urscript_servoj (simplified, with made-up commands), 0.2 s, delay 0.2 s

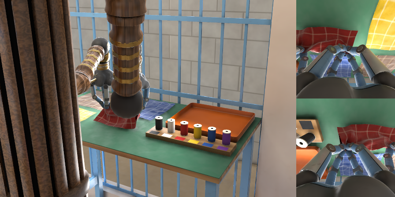R joints -44 14 13 95 -4 -106 -16, 554 65 56, 4 0 -100, 69 72 3, 5, tips 0 -12 180, 12 0 180, 0 13 181, -13 0 181. L joints -80 19 94 111 -19 -106 -64, 546 229 57, 5 0 -100, -72 70 -4, 5, tips 0 10 178, 11 3 180, 2 -14 178, -11 -2 179. Torso joints 515. Base. Camera -643 -751 618, 80 50 -33, 52 -85 -2
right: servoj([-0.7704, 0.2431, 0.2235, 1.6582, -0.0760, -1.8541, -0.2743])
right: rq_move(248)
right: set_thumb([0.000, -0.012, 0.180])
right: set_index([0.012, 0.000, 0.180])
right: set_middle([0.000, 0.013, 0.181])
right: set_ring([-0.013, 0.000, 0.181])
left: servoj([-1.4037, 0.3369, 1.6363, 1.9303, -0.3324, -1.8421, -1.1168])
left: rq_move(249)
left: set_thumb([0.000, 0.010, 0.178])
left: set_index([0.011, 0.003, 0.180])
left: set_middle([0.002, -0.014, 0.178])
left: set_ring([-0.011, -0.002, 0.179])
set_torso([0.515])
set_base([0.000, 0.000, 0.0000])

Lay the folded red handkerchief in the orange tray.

right: servoj([-0.7722, 0.2535, 0.2150, 1.7354, -0.0989, -1.9100, -0.2784])
right: rq_move(255)
right: set_thumb([0.000, 0.017, 0.161])
right: set_index([-0.027, 0.000, 0.150])
right: set_middle([0.000, -0.029, 0.150])
right: set_ring([0.027, 0.000, 0.150])
left: servoj([-1.3757, 0.3517, 1.5936, 2.0075, -0.3467, -1.8862, -1.1344])
left: rq_move(255)
left: set_thumb([0.000, -0.014, 0.161])
left: set_index([-0.026, 0.000, 0.150])
left: set_middle([0.000, 0.020, 0.153])
left: set_ring([0.026, 0.000, 0.151])
set_base([0.000, 0.000, 0.0001])
